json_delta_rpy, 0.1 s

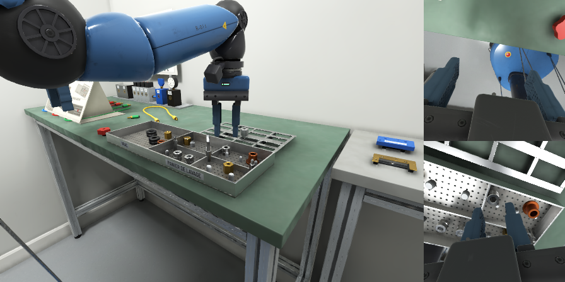R 514 -222 68, -1 0 -100, 50 -86 0, 31. L 342 296 99, 0 0 -100, 0 -100 0, 94. Base. Camera 131 -497 224, 72 60 -36, 64 -77 -2

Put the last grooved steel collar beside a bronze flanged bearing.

{"right": {"position": {"x": 0.3, "y": -0.1, "z": -5.5}}}
